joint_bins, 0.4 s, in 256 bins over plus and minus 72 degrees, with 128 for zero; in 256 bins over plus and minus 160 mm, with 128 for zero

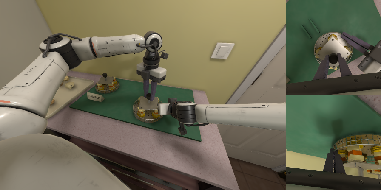R joints 105 1 -121 95 -138 41 -87, 546 148 29, 61 46 -65, -60 80 0, 3. L joints 106 42 -97 92 -78 94 40, 493 219 106, 0 0 -100, -17 -99 0, 30. Torso joints 366. Base. Head 32 39. Camera 143 45 432, 66 41 -63, 52 -85 0

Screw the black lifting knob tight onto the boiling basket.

128 128 128 128 128 128 128 1 125 128 133 128 126 131 45 36 128 128 128 128 128 128
